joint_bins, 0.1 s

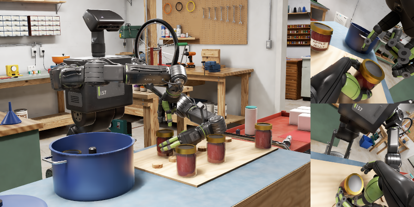R joints 98 13 -100 66 137 -92 -100, 452 -15 1028, 0 0 -100, -87 48 0, 77, tips 15 1 125, 24 93 126, 6 93 125, -10 40 66, -21 39 59. L joints 57 8 -49 42 113 -96 -22, 452 -13 936, -85 -30 -43, -33 94 0, 65, tips 16 -8 125, 23 -88 126, 6 -87 125, -10 -43 56, -22 -42 51. Torso joints 443. Base. Camera 1516 -1179 1383, -68 71 -17, 72 69 -3

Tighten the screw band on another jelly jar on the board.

127 128 128 129 127 129 128 208 128 126 128 128 129 128 128 129 128 128 128 128 128 128 128 128 128 128 128 128 128 128 133 128 128 128 128 128 128 128 128 128 128 128 128 128 128 128 128 128 128 128
